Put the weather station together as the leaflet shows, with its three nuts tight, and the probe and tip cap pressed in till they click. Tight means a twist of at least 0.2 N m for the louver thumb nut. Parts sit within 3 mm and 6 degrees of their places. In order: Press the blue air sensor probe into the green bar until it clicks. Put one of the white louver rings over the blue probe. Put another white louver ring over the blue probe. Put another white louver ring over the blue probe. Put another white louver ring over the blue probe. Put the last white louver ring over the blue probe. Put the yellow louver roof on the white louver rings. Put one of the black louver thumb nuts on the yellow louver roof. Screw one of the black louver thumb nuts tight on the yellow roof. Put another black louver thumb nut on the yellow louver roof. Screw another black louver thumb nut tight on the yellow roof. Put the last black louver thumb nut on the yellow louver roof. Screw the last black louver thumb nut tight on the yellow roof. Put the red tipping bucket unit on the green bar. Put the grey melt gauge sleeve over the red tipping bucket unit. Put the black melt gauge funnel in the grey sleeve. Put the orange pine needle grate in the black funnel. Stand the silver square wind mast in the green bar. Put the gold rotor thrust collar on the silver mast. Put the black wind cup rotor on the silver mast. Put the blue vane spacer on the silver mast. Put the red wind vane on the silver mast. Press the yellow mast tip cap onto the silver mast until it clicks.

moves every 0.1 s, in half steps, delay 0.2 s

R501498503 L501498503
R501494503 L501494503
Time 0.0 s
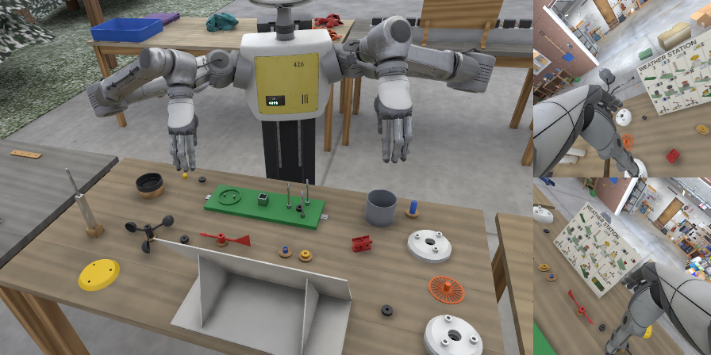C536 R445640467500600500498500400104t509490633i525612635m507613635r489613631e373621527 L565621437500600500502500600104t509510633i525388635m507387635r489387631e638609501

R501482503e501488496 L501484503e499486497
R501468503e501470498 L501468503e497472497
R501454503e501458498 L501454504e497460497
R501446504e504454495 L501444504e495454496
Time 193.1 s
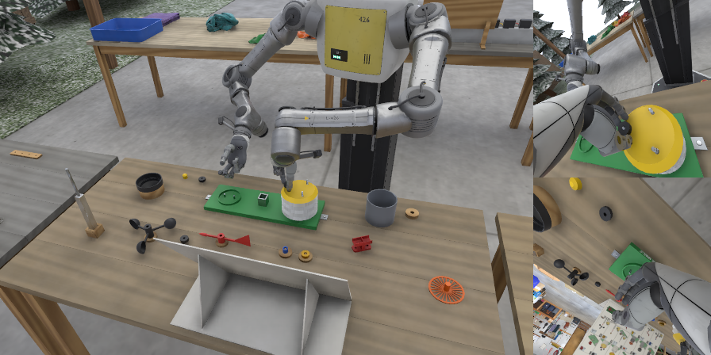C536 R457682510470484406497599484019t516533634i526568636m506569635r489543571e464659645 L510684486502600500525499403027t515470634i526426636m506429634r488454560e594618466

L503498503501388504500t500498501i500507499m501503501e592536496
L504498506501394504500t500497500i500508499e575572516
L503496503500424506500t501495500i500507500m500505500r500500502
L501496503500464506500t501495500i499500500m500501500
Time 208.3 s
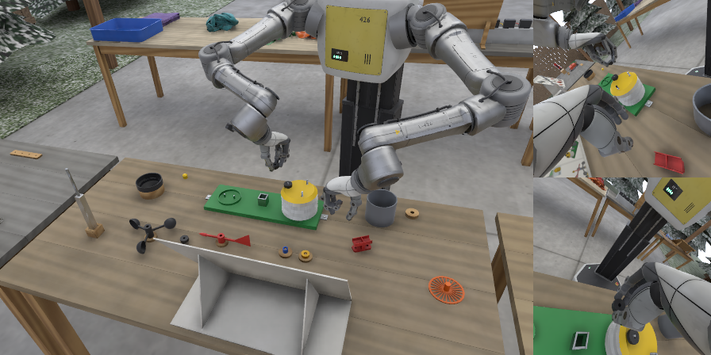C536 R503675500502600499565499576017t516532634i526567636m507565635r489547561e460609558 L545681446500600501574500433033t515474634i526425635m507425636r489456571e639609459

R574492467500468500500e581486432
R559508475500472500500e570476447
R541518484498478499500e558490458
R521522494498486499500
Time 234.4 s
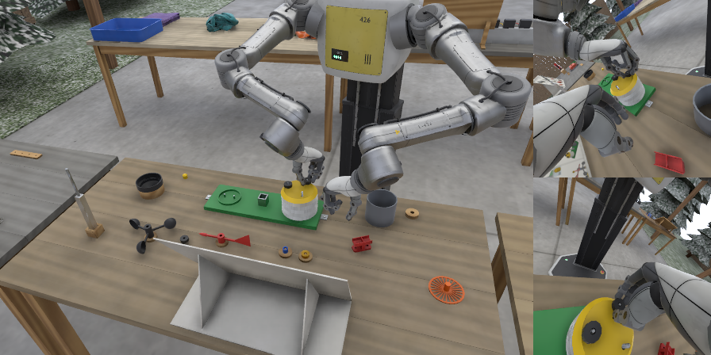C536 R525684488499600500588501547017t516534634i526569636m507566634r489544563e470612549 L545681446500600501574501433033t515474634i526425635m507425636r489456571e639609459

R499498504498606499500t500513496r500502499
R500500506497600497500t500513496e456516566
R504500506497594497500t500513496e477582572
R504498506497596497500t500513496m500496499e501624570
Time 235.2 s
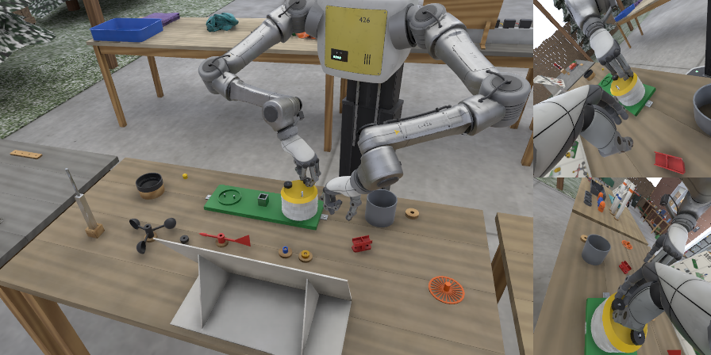C536 R524684489500600501552501415017t516534634i526568636m507566634r489547560e454629577 L544681446500600501574500433033t515474634i526425635m507425636r489456571e639609459

R504498499497614501500t500501500i500501500m500500499
Rt500500499m500501500
R504498501499478502500t500500499
R501500503499412502500i500502500m500501500e429438523
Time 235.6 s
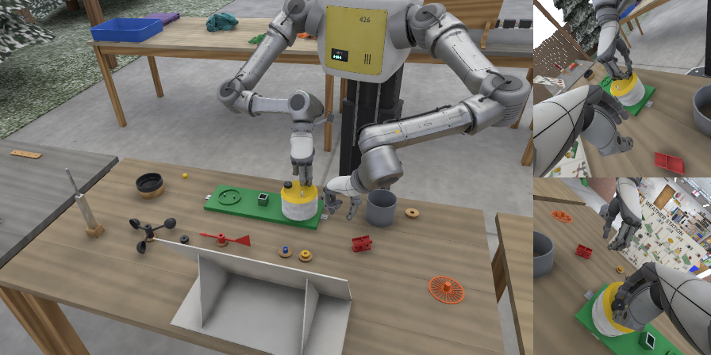C536 R524684489501600500473501404018t516532634i526568636m507566634r489547560e469650576 L545681446500600501574500433033t515474634i526425635m507425636r489456571e639610459

R497498503498390499500t500501500i500502500m500502500
R497496503499388497500t500499500i500504500m500504500
R499496502501386498500t500498500m500504500
R499496502501390498500m500502500
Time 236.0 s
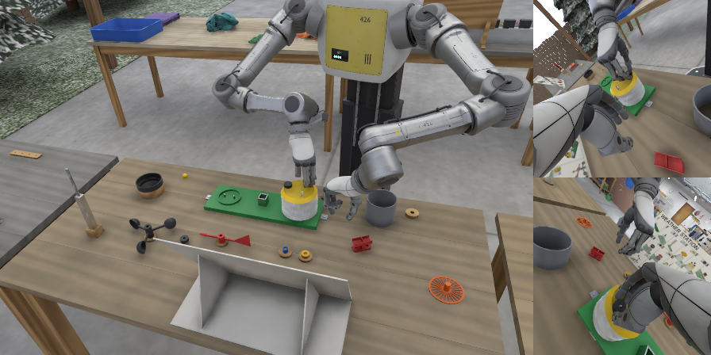C536 R525684489499600501514501401022t515531634i526570636m507568634r489547560e461641578 L545681446500600501574500433033t515474634i526425635m507425636r489456571e639609459

R497496501499396496500r500499502
R497496501499400496500r500498504
R498492499501402498500m500501501r500499506
R504492501501398498500t500500501r500499506
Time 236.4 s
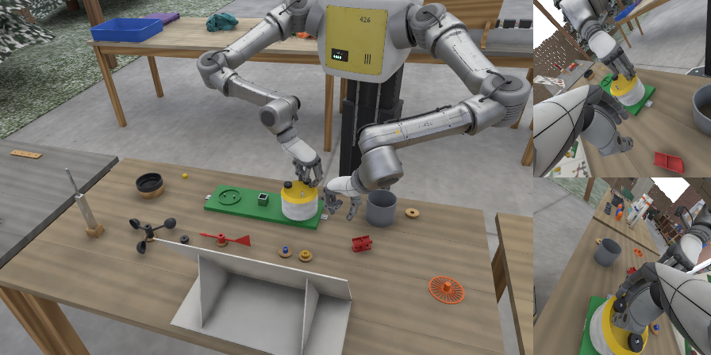C536 R525684489498600500581501441027t515529633i526573635m507571634r489547561e453618572 L545681446500600501574500433033t515474634i526425635m507425636r489456571e639609459

R505494504503392497500r500499505
R505496504503388499500i500498500m500499500r500498505
R504496501503386499500t501503500i500495500m500495500
R503496503502386501500t501505500i500495500
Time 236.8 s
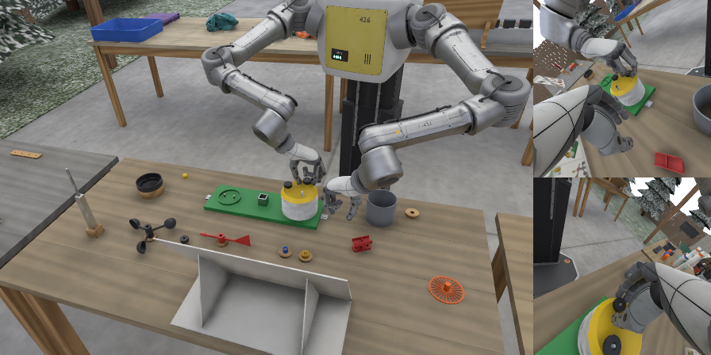C536 R524684489500600499599500511028t515529634i526573635m507572635r489545568e461613558 L545681446500600501574500433033t515474634i526425635m507425636r489456571e639609459

R503496503501386503500t501505500i500495500m500496500e599488423
R501496504503402503500t500502499i499498499m500500499
R501496504503478503500t500506498i499496499m500498499r500500498
R499498504501558503500t501512496i499494498m500495498r500500497e467504523
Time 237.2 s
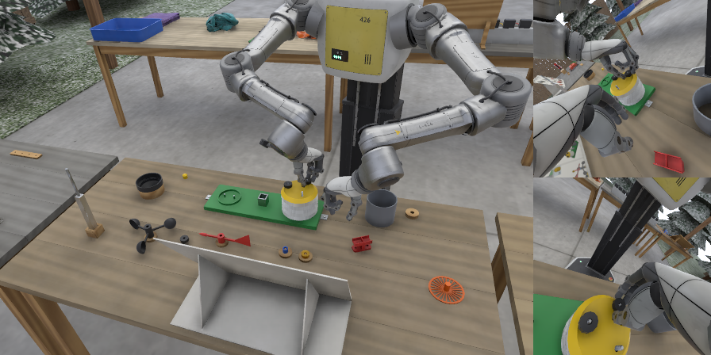C536 R525684488501600499560500580020t516533634i526569636m507568635r489543571e478613543 L545681446500600501574501433033t515474634i526425635m507425636r489456571e639609459

R496498505499602502500t501514496i499492498m500495498r500500497
R496498505500612500500t501514496i499491497m500494498r500500497
R499498504501614498500t501513496r500500497e417506576
R501498504499612497500t501513496r500500497
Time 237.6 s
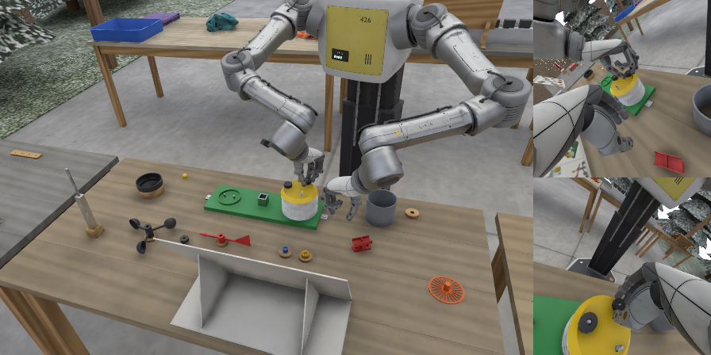C536 R525684488499600500575501566017t516534633i526569636m507567634r489543568e474613546 L545681446500600501574501433033t515474634i526425635m507425636r489456571e639609459

R499498504498610499500t501513496i498492498r500501497
R499498504498606499500t501514496r500501497
R501498504498600499500t501514496r500501497e458520566
R503498505497598497500t501513496e480588574
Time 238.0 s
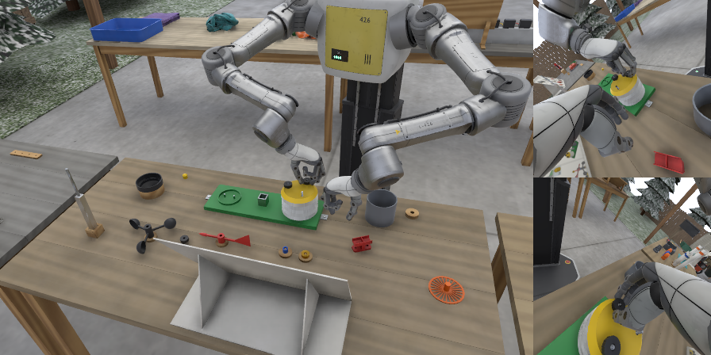C536 R525684489499600501600501490017t516534634i527568635m507566634r489544565e458612561 L545681446500600501574501433033t515474634i526425635m507425636r489456571e639609459

R503500505496600499500t501513496r500501498e504630573
R503498503496608499500t501514496
R503498503496612501500t501514496r500502499
R504498501497614501500t501514496
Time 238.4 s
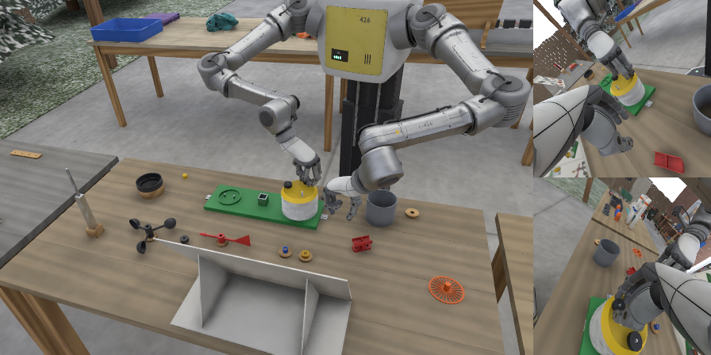C536 R524684489500600502568501427017t516534634i526568635m507566634r489545561e453626575 L545681446500600501574501433033t515474634i526425635m507425636r489456571e639610459

R504498501497614501500t500507498i499496499m500498499r500501500
R502498501497614503500t500501500i500501500m500500501r500499500
R504498501499590504500t500500499m500501500
R504498501499546502500t500500499i500501500m500501500
